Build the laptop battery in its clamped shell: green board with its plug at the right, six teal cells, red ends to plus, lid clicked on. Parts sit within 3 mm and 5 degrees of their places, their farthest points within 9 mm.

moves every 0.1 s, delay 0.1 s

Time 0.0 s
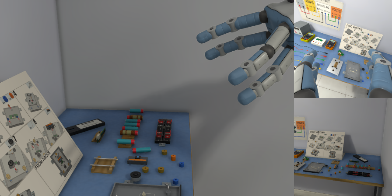C518 R530528365414550500487478597126t518426647i518574647m482574647r482426647e677483375

hold
R496498502499501499500t500504500i500496500m500496500r500504500
R490496505498504498500t500507500i500493500m500493500r500507500
R482494510497507496500t500510500i500491500m500491500r500509500
R475492514495509495500t500510500i500490500m500490500r500510500
R468491519493511493500t500508500i500490500m500490500r500510500
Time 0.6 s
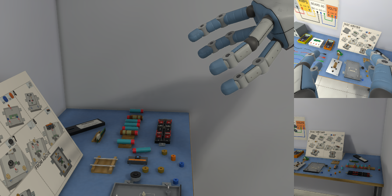C518 R526526368415553503492481598117t518434647i518566647m482566647r482434647e672480374

R462490523492513492500t500506500i500489500m500489500r500511500
R459491527492515492500t500505500i500489500m500489500r500511500
R459493529492516492500t500506500i500489500m500489500r500511500
R459496531491516493500t500507500i500489500m500489500r500511500
R459498532491515493500t500508500i500489500m500489500r500511500
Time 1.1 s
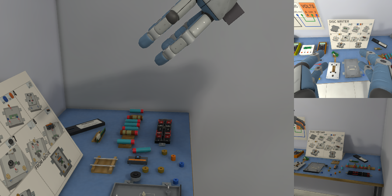C518 R504522383428568515518497598086t518446647i518548647m482548647r482452647e646469368

R461500534491515493500t500508500i500489500m500489500r500511500
R462502535492516493500t500508500i500489500m500489500r500511500
R463504537492516493500t500508500i500489500m500489500r500511500
R465507539491516493500t500508500i500488500m500488500r500512500
R467510541491516494500t500509500i500488500m500488500r500512500
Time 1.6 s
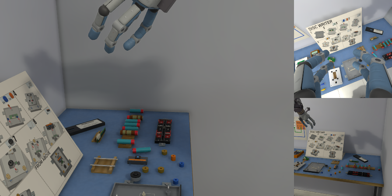C518 R483523403444580521546509588057t518459647i518532647m482532647r482468647e614467370

R469512541491516494500t500510499i500488499m500488499r500512499
R471514542492516494500t500511500i500494500m500494500r500506500
R473516544492515494500t500511500i500495500m500495500r500505500
R476519545491515494500t500511500i500497500m500497500r500503500
R479522546491516494500t500502499i500497499m500497499r500503499
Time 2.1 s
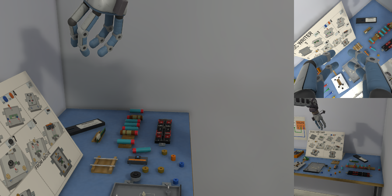C518 R468531427461590521571515569028t518475647i518519647m482519647r482481647e585473381

R482525546491516494500t500508497i500485495m500485495r500515495
R485528546492516494500t500502500i500499500m500499500r500501500
R489531545492515495500t500503501i500503501m500503501r500497501
R492533543492515495500t500500501i500502501m500502501r500498501
R496536542492515495500t500501501i500503501m500503501r500497501
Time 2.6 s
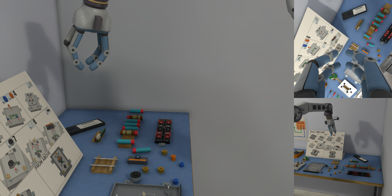C518 R461544449475596515588516544017t518481646i518514646m482514646r482486646e561489398

R499539541492514495500t500501500
R502540539492513495500
R504542536493513495500
R506543534493512495500i500501500m500501500
R508545532493511496500
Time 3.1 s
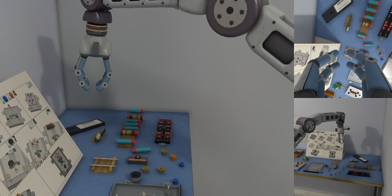C518 R462568472488599504598511515018t518483646i518517647m482517647r482483647e548510415

R510547529494511496500
R512547527494511496500
R512547524494510496500
R513545522494509496500
R512540517496508497500
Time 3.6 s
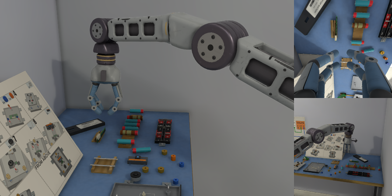C518 R468594487496600493600504494019t518483646i518517647m482517647r482483647e544531430

R510534514497506498500
R507522508497504499500
R505516506498503499500
R503507503
R501504501
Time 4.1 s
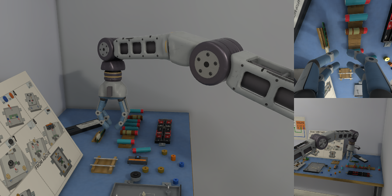C518 R473608492498599488599500484019t518483646i518517647m482517647r482483647e544542436

R500501500
hold
hold
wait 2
R500500499 B500499500
R500500498 B500498500
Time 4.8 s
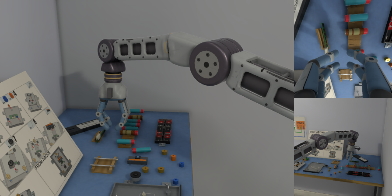C518 R473608492498599488599500484019t518483646i518517647m482517647r482483647e544542436

R499500497 B500497500
R499500496 B500497500
R500500496 B500496500
R500499495 B500495500
R499499495 B500494500
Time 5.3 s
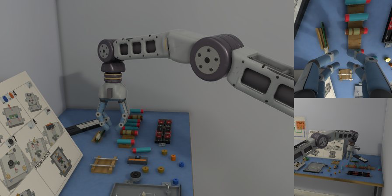C518 R473608492498599488599500484019t518483646i518517647m482517647r482483647e544539437

R499500493 B500493500
R499501493 B500493500
R500500492 B499492500
R499500491 B499491500
R499499490 B500490500
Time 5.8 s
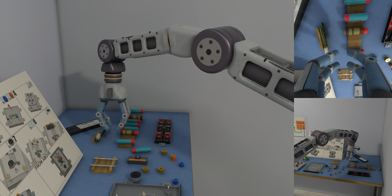C518 R473608492498599488599500484019t518483646i518517647m482517647r482483647e545535438

R498500489 B500490500
R499499489 B500489500
R499501488 B500488500
R499500488 B500487500
R499500487 B500487499
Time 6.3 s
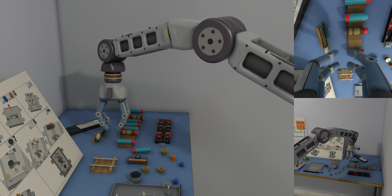C518 R473608492498599488599500484019t518483646i518517647m482517647r482483647e546529440

R499500487 B499487499
R499499486 B499486500
R498500485 B500486500
R498500485 B500485500
R499500485 B500485500
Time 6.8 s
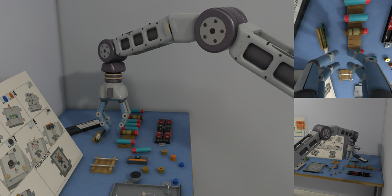C518 R473608492498599488599500484019t518483646i518517647m482517647r482483647e547523444

R498500484 B500484500
R498499484 B500484500
R499500484 B499484500
R498501483 B499483500
R498499483 B500483500
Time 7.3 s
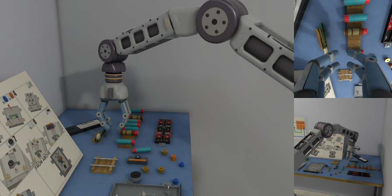C518 R473608492498599488599500484019t518483646i518517647m482517647r482483647e548518448

R498501483 B500483500
R499499483 B500483500
R498500483 B500483500
R498500483 B499483499
R498500483 B499483499
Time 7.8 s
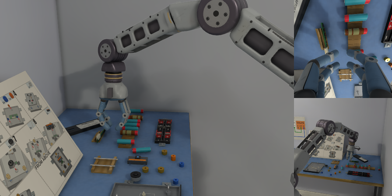C518 R473608492498599488599500484019t518483646i518517647m482517647r482483647e549514452

R499499483 B500482500
R498500482 B500482500
R498500483 B500483500
R499500483 B500483500
R498500483 B499483500
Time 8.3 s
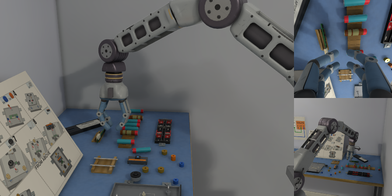C518 R473608493498599488599500484019t518483646i518517647m482517647r482483647e550510457

R498500484 B499484500
R498500484 B500484500
R499500484 B500484500
R499500485 B500484500
R498500485 B500485500
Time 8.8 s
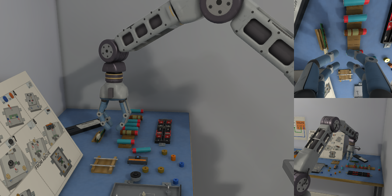C518 R473608493498599488599500484019t518483646i518517647m482517647r482483647e552507461

R498500485 B500485500
R499500486 B500486499
R499500487 B499486499
R499500487 B499487500
R498500487 B500487500
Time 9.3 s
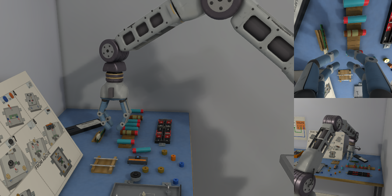C518 R474608493498599488599500484019t518483646i518517647m482517647r482483647e552505465

R498500487 B500488500
R499499489 B500488500
R499500489 B500489500
R499501490 B500490500
R499500490 B500491500
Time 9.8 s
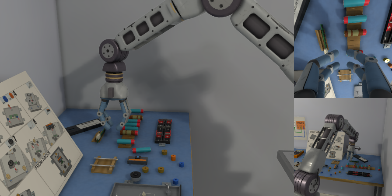C518 R473608493498599488599501484019t518483646i518517647m482517647r482483647e553504468

R499500492 B500491500
R499500493 B500492500
R499500493 B500493500
R500499493 B500494500
R500500494 B500494500
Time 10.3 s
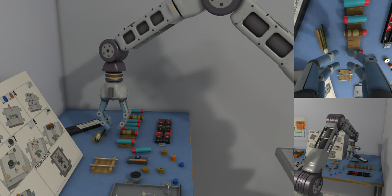C518 R473608493498599488599500484019t518483646i518517647m482517647r482483647e553503471

R500500495 B500495500
R499500496 B500496500
R499500497 B500497500
R500500498 B499497500
R500500499
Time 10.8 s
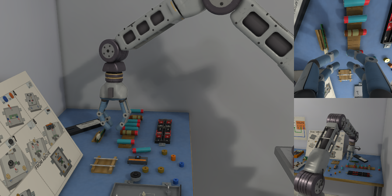C518 R473608493498599488599500484019t518483646i518517647m482517647r482483647e553503472

hold
hold
hold
hold
R493500505
R485500511
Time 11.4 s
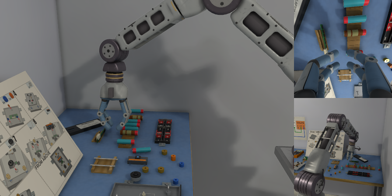C518 R473608493498599488599500484019t518483646i518517647m482517647r482483647e554502472

R479500516
R477499517
R481500514
R487500510500499500500
R493500505
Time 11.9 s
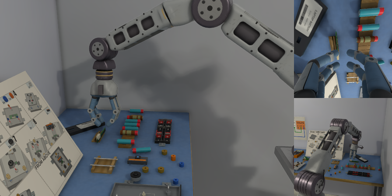C518 R463608501498599488599500484019t518483646i518517647m482517647r482483647e547512476

R498500501500500500500
hold
hold
hold
R497503498
R495506496
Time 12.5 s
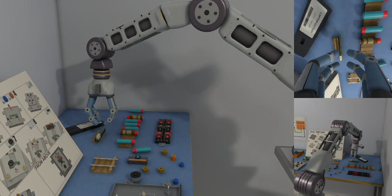C518 R461608502498599488599500485019t518483646i518517647m482517647r482483647e546514477

R494512495500501500500
R495515495
R497518497
R499519499
R499515500
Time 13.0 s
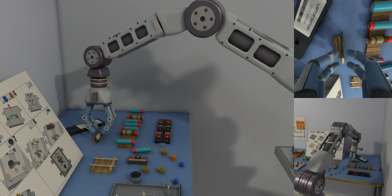C518 R459614500498599488599500484019t518483646i518517647m482517647r482483647e543518477

R500509500
R500504500
R500502500
hold
hold
Rt500501500i500498500m500498500r500502500
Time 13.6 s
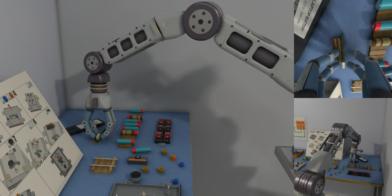C518 R459619500498599488599500484019t518483646i518517647m482517647r482483647e542520477

R500501500t500505500i500495500m500495500r500505500
Ri500495500m500495500r500505500
Rt500499500i500495500m500495500r500505500
Ri500495500m500495500r500505500
Ri500495500m500495500r500505500
Ri500495500m500495500r500506500
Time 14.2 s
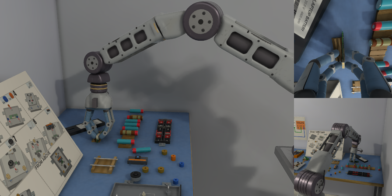C518 R459619500498599488599500484012t518483647i518511647m482511647r482489647e542520477

Ri500495500m500500499r500500499
Rt500503499i500496498m500494497r500506497
R500500500t500508497i500489494m500487494r500513493
R500495500t500514494i500482490m500479490r500522489
R501489500t500517493i500479488m500476488r500526486
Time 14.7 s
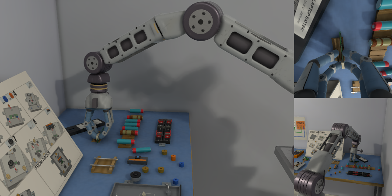C518 R459619500498599488599500484006t518483646i518506646m482509646r482490647e542520477

R503483501500496500500t500511495m500476487
R506481501500492500500r500526486
R509485502500487500500
R512491502500483500500
R514495502500482500500
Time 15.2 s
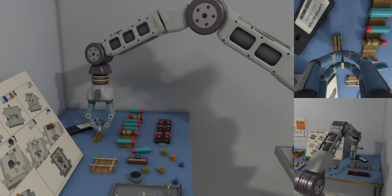C518 R461612500499599488600500492000t518489644i518504645m482508646r482490647e545516477

R515496502500482500500
R514498503500481499500
R514498503500481499500
R514500503500481500500
R514500504500482500500
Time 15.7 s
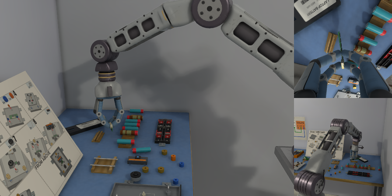C518 R468610501504599488596500527000t518489644i518504645m482508646r482490647e548511477

R514500504500482500500
R514500504500481500500
R514501504500481500500
R513500504500482500500
R513500504500482500500
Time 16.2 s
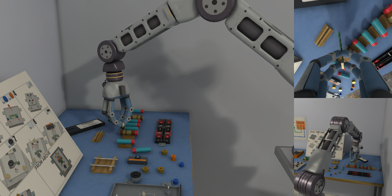C518 R477610504508599490579500562000t518489644i518504645m482508646r482490647e551507477

R514500504500481500500
R514500504500481500500
R513500504500482500500
R512501505500482500500
R513501505500482500500
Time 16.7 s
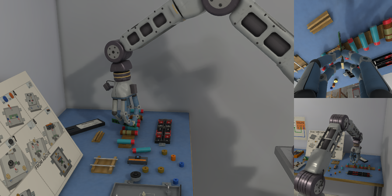C518 R485610506510599494553500585000t518489644i518504645m482508646r482490647e555503477

R513500505501481500500
R512499505501481500500
R512500505500482499500
R512500505500482500500
R512500505500482500500
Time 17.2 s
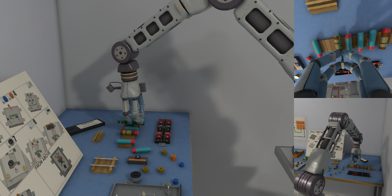C518 R491610508512599498523499597000t518489644i518504645m482508646r482490647e558500477

R512500505500481500500
R512501505500481500500
R512500504500482500500
R511500505500482500500
R511500505500481500500
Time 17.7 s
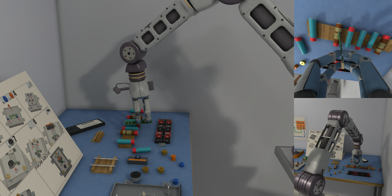C518 R498610511512599502484499599000t518489644i518504645m482508646r482490647e562496476

R511500505500481500500
R510501505500482500500
R511501505500482500500
R510500505500482500500
R510500504500482500500
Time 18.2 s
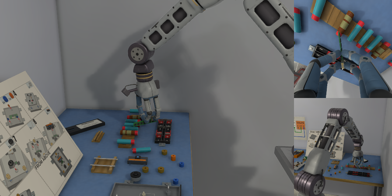C518 R504611514510599506451499587000t518489644i518504645m482508646r482490647e566493476

R510501504500481500500
R510500504501481500500
R510500504501482500500
R510501504500482500500
R510502505500482500500
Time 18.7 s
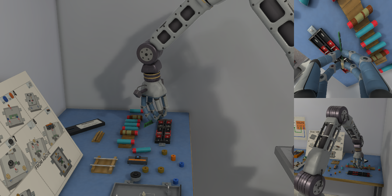C518 R509611516508599510426499567000t518489644i518504645m482508646r482490647e570489476

R509501504500481500500
R509501503500481500500
R510503503500482500500
R510504504500482500500
R508505503500484500500
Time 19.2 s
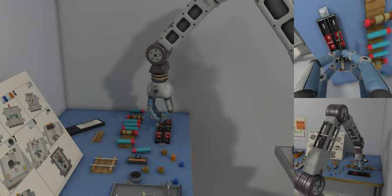C518 R515612518503599512406499534000t518489644i518504645m482508646r482490647e574487476

R506506502500487500500
R505507501500490500500
R503507501500494500500
R502505501500497500500
hold
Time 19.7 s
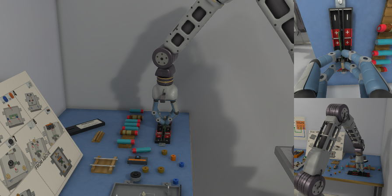C518 R518615520500599512401499512000t518489644i518504645m482508646r482490647e575486477

hold
hold
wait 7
R498502500503504500500t500510496i500482490m500475486r500527485
R496504500505508499500
R497506500504506499500
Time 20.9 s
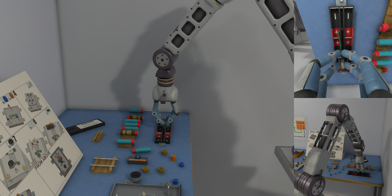C518 R518616520500599514401499514000t518489644i518504645m482508646r482490647e575487477

R499507500
R501506499
R500503498499500500500
R500502499497500501500
R500503501495500501500
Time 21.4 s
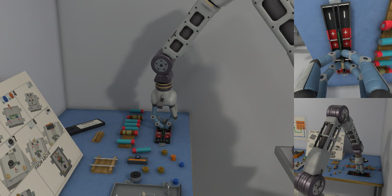C518 R517619520502599517402499519000t518489645i518503645m482508646r482490646e572488477

hold
hold
hold
hold
R500500500t500505498i500491496m500487494r500514494
Rt501500500i500499500m500499500r500501500
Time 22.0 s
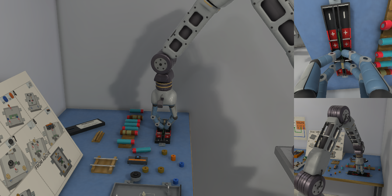C518 R517619520501599513402499519000t518489645i518503645m482508646r482490646e572489479

Rt500499500i500501500m500501500r500499500
R500501500
Rt500499499i500500499m500500499r500500499
Rt500499500i500501500m500501500r500499500
Rt500495500i500505500m500505500r500495500
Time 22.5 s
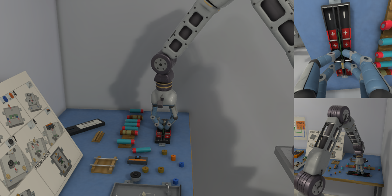C518 R517620520501599513402499519002t518487645i518506645m482510646r482488647e572489479

Rt500490501i500514500m500512500r500488499
Rt500487502i500518501m500514500r500487500
Rt500486501i500518501m500514500r500487500
Rt500487501i500515501m500513500r500489500
Rt500483501i500518501m500512500r500489500
